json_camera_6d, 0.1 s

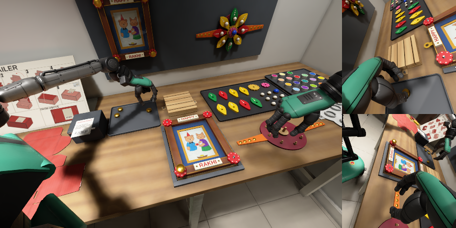R 338 55 438, 7 74 67, -99 -1 12, 35, tips 15 22 124, 24 72 125, 7 72 125, -10 40 66, -21 39 60. L -104 -59 661, 8 74 67, -85 40 -34, 32, tips 15 -24 125, 24 -71 126, 7 -70 126, -10 -40 66, -21 -40 59. Base. Head 30 35. Camera 481, -7 -74 -67
{"right": {"position": [0.338, 0.055, 0.438], "rotation": [-0.102, 0.674, -0.732, -0.992, -0.015, 0.125], "gripper": 0.035, "thumb": [0.015, 0.022, 0.124], "index": [0.024, 0.072, 0.125], "middle": [0.007, 0.072, 0.125], "ring": [-0.010, 0.040, 0.066], "little": [-0.021, 0.039, 0.060]}, "left": {"position": [-0.104, -0.059, 0.661], "rotation": [0.522, 0.537, -0.662, -0.849, 0.404, -0.342], "gripper": 0.032, "thumb": [0.015, -0.024, 0.125], "index": [0.024, -0.071, 0.126], "middle": [0.007, -0.070, 0.126], "ring": [-0.010, -0.040, 0.066], "little": [-0.021, -0.040, 0.059]}, "base": [0.000, 0.000, 0.000], "head": [0.522, 0.609]}

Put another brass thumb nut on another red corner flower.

{"right": {"position": [0.339, 0.055, 0.438], "rotation": [-0.102, 0.674, -0.732, -0.992, -0.015, 0.125], "gripper": 0.035, "thumb": [0.015, 0.021, 0.124], "index": [0.024, 0.072, 0.125], "middle": [0.006, 0.071, 0.125], "ring": [-0.010, 0.040, 0.066], "little": [-0.021, 0.039, 0.060]}, "left": {"position": [-0.110, -0.058, 0.691], "rotation": [0.656, 0.469, -0.591, -0.750, 0.492, -0.442], "gripper": 0.032, "thumb": [0.015, -0.024, 0.125], "index": [0.024, -0.071, 0.126], "middle": [0.007, -0.071, 0.126], "ring": [-0.010, -0.040, 0.065], "little": [-0.021, -0.040, 0.060]}, "base": [0.000, 0.000, 0.000], "head": [0.522, 0.608]}
